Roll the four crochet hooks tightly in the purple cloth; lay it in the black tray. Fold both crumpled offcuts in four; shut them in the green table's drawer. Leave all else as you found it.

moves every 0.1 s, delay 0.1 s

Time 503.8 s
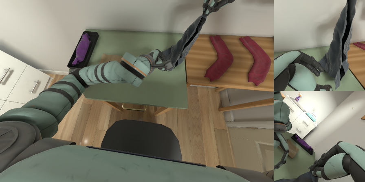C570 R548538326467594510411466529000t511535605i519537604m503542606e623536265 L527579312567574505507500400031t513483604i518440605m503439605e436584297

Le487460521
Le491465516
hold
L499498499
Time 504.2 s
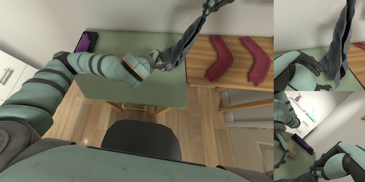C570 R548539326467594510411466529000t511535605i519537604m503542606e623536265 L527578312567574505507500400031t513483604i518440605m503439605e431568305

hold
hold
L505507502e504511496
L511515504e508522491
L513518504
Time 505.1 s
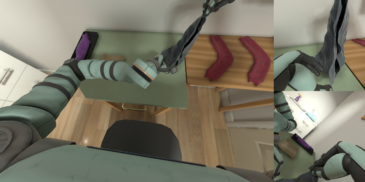C570 R548539326467594510411466529000t511535605i519537604m503542606e623536265 L533588314567574505507500400031t513483604i518440605m503439605e435575302

L507506500
L506506499
L506506499
L503503499
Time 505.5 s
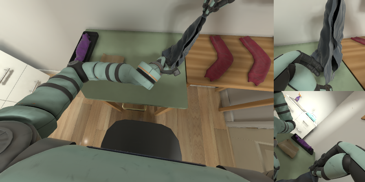C570 R548538326467594510411466529000t511535605i519537604m503542606e623536265 L537592315567574505507500400031t513483604i518440605m503439605e438577301

L500500499
hold
hold
Lt500498500i500503500m500503500
L500498499t500496500i500505500m500505500
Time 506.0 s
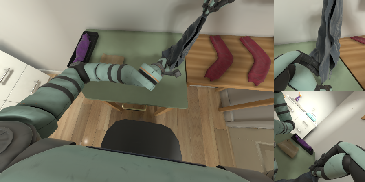C570 R548538326467594510411466529000t511535605i519537604m503542606e623536265 L538593315567574505507500400030t513482604i518440605m503439605e439578301

L501498499t500496500i500505500m500505500
Lt500496500i500505500m500505500
L500498499t500497500i500505500m500505500
Lt500497501i500505500m500505500
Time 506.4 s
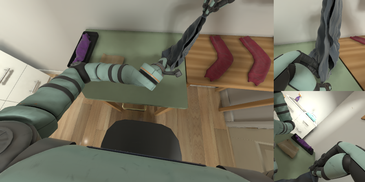C570 R548539326467594510411466529000t511535605i519537604m503542606e623536265 L538593315567574505507500400020t513478604i518446605m503445605e439578301

Lt500497501i500506500m500506500
Lt500496500i500506500m500506500
Lt500494500i500506500m500506500
Lt500494500i500506500m500506500
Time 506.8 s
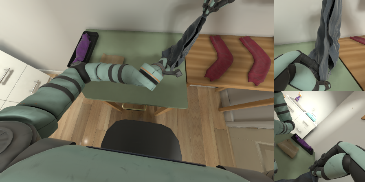C570 R548539326467594510411466529000t511535605i519537604m503542606e623536265 L538593315567574505507500400010t513474605i518452606m503452606e439578301

Lt500494499i500506499m500506499
Lt500494499i500507498m500506499
Lt500494500m500506500
hold
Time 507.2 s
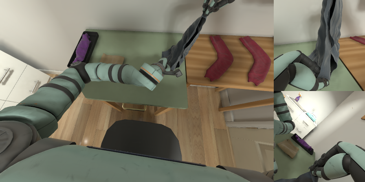C570 R548539326467594510411466529000t511535605i519537604m503542606e623536265 L538593314567574505507500400000t513469605i519458605m503459605e439578301

Lt500494500m500502500
Lt500492499
Lt501491498i499502499m500502499
Lt501487496i498506498m501504498
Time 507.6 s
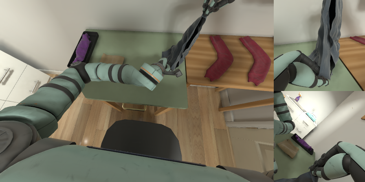C570 R548539326467594510411466529000t511535605i519537604m503542606e623536265 L538593314567574505507500400000t512467606i519457606m503461606e439578301

Lt502482493i498511496m501506497
Lt503480491i498513494m501506496
hold
L497497500t502481493i496512495
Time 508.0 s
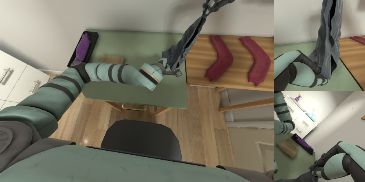C570 R548539326467594510411466529000t511535605i519537604m503542606e623536265 L538593315567574505507500400000t512462604i521459605m504462605e439578301

L492492500501501502500t502484494
L486487501502502505500e491487507
L483484501502502505500i498513494e489484508
L483484501501502505500
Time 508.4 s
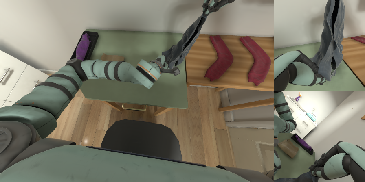C570 R548538326467594510411466529000t511535605i519537604m503542606e623536265 L534589315563577505505502400000t510460604i517457606m503460606e437575302

L484485502501502506500
L485486502502502505500i495511495
L491491500501502503500i495509496
hold
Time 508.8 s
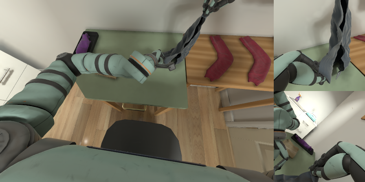C570 R548538326467594510411466529000t511535605i519537604m503542606e623536265 L528584316558581505502504400000t512459604i522460605m504461605e433569305

hold
hold
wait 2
L492492503502501503500
L485486507504502506500
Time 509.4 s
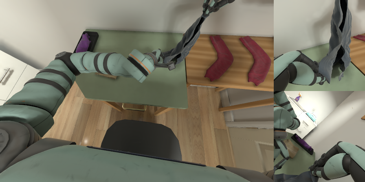C570 R548538326467594510411466529000t511535605i519537604m503542606e623536265 L528584316557582504501504400000t512459604i521460605m504461606e432569305

L482484508504502507500
L482483508504503507500
L483483508504503507500
L483483508504503507500
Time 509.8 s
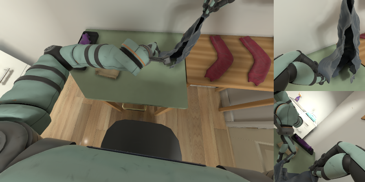C570 R548538326467594510411466529000t511535605i519537604m503542606e623536265 L521578320549587507497510401000t512459604i521460605m504461606e427562307

L483480508504503508500
L483476508505504508500
L482473508506504507500
L482473508506504507500
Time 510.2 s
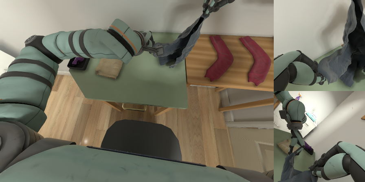C571 R548538326467594510411466529000t511535605i519537604m503542606e623536265 L513570324539591511490516402000t512459604i521459605m504461606e422553308

L482474509506505508500i495510495
L483474508506505507500
L486475505506503506500i497511495
L490477503505503505500i500512495
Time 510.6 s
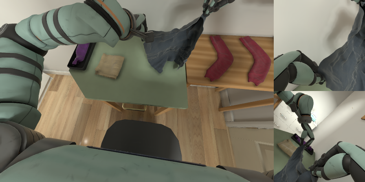C570 R548538326467594510411466529000t511535605i519537604m503542606e623536265 L505559328530594516481523404000t509459604i516459605m503459606e416543307

L493478502505503504500
L493477502505503503500
L493477502505503503500
L492477502505502504500i498511495
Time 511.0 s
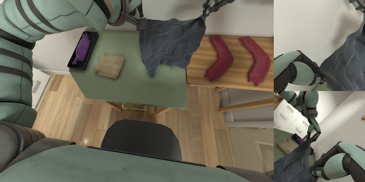C571 R548538326467594510411466529000t511535605i519537604m503542606e623536265 L501549330525594523475529407000t510459604i518459605m503460606e413537306

L492477502505502504500
L493479502505503503500
L496487501503502502500i496509496
L498495499
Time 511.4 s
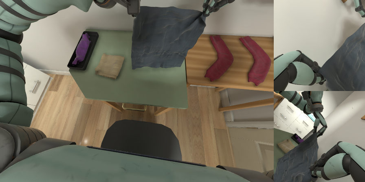C570 R548538326467594510411466529000t511535605i519537604m503542606e623536265 L498540331520594529470534411000t512459604i521461605m504460606e411531305

hold
hold
hold
Li497510495
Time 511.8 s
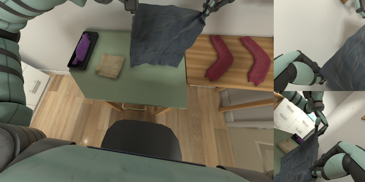C571 R548538326467594510411466529000t511535605i519537604m503542606e623536265 L498539331520594529469534411000t511459604i520460605m504460606e411530305

hold
hold
Li495509496
hold
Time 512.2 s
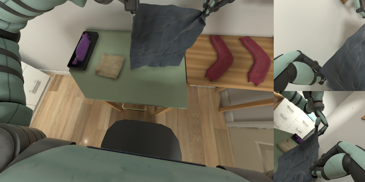C570 R548538326467594510411466529000t511535605i519537604m503542606e623536265 L498539331520594529469534411000t512458604i522461605m504460606e411530305

hold
hold
hold
hold
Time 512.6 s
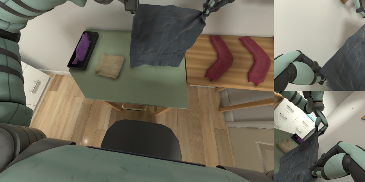C570 R548538326467594510411466529000t511535605i519537604m503542606e623536265 L498539331520594529469534411000t512458604i522460605m504460606e411530305

hold
hold
hold
hold
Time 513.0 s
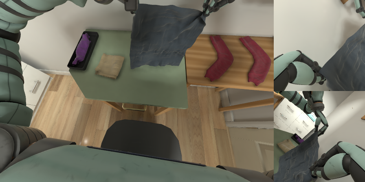C571 R548538326467594510411466529000t511535605i519537604m503542606e623536265 L498539331520594529469534411000t512458604i522460605m504460606e411530305

hold
hold
hold
hold
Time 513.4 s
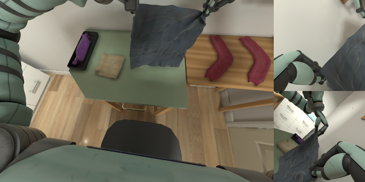C570 R548538326467594510411466529000t511535605i519537604m503542606e623536265 L498539331520594529469534411000t512458604i522460605m504460606e411530305

hold
hold
hold
R499499493 L499498495500500499500
R498500488 L498497491
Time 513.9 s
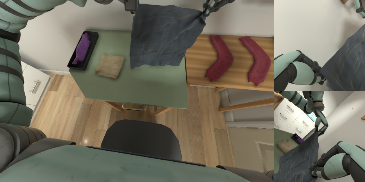C570 R548538326467594510411466529000t511535605i519537604m503542606e623536265 L498539331520594529469534411000t512458604i522460605m504460606e411530305

R498500485 L498496488500500499500
R499500485 L498497488499500499500
R499500486 L498497489499500499500
R498500486 L498497489499500498500
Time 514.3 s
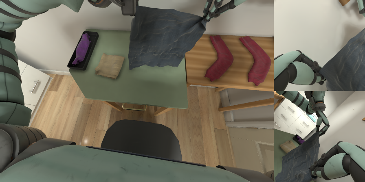C570 R548539321468594511411466529000t511535605i519537604m503542606e626536261 L497539327521593528470534411000t512458604i522460605m504460606e410529304

R498499486 L498497489
R498500486 L497497489
R498500486 L497497489500500499500
R498500487 L498497489499500498500
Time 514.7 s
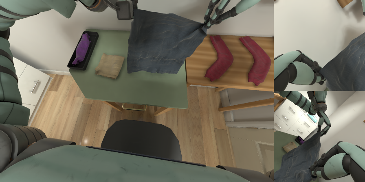C570 R548540315468594511411466529000t511535605i519537604m503542606e628535257 L497538323523593528470534411000t512458604i522460605m504460606e409527303

R499503491 L498501492
R500507495 L499506495
R500509497 L499508496
R500508498 L499508497
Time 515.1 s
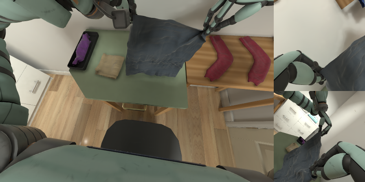C570 R547542312467594511411466529000t511535605i519537604m503542606e630535254 L496539320525593527471534410000t512458604i522460605m504460606e408526303

R501509501 L499510500
R500511504 L499511503
R500512506 L500512505
R500511508 L500512507
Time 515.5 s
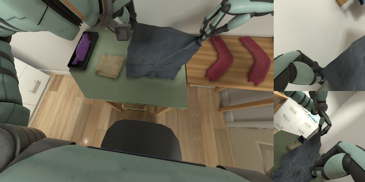C570 R548547312467594510411466529000t511535605i519537604m503542606e630538253 L496544320525593527471534410000t512458604i522460605m504460606e407530303

R501512511500500499500 L501512510500500501500
R501513513500500498500 L501512512500500502500
R501513515500500498500 L501513513500500502500
R501513515499500498500 L501513514499500502500
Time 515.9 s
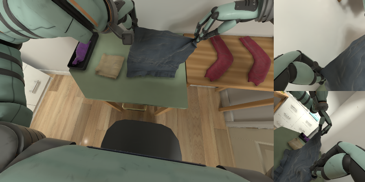C570 R548553318469594510410467529000t511535605i519537604m503542606e628541256 L496550325523594527470533410000t512458604i522460605m504460606e408535303

R501513515 L501513514499501502500
R501513515500501498500 L501513514499501502500
R501513515 L501513514500500502500
R502512515500500498500 L501512513500500502500
